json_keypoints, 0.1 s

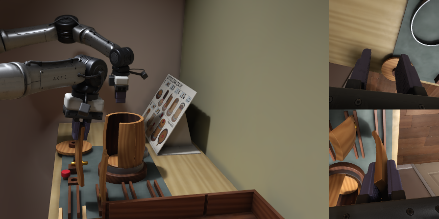R 443 -361 229, -14 -2 -99, -98 -17 14, 13. L 604 120 210, 0 14 -99, 0 -99 -14, 40. Base. Camera 446 -1243 548, 24 93 -27, 97 -23 6
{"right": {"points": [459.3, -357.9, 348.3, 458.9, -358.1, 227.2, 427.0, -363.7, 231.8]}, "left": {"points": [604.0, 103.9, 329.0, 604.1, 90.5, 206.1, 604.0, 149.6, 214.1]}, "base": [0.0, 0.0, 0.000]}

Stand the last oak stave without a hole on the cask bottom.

{"right": {"points": [487.8, -298.2, 348.6, 483.3, -300.9, 228.3, 465.5, -309.7, 230.8]}, "left": {"points": [604.2, 105.3, 329.5, 604.4, 91.8, 206.5, 604.4, 151.0, 214.5]}, "base": [0.1, -0.1, 0.000]}
